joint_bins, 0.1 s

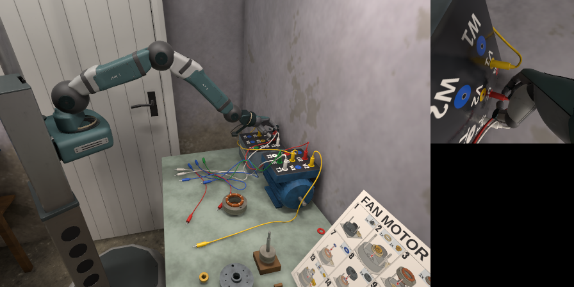R joints 28 64 75 -25 -63, 738 -389 131, 29 -76 -58, 95 30 8, 7, tips 17 31 107, 18 64 108, 6 43 72. Torso joints 754. Base. Camera -112 -968 657, 56 67 -49, 75 -66 -3

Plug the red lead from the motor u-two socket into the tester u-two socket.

128 129 126 129 128 32 128 128 128 128 128 128 128 128 128 128 128 128 128
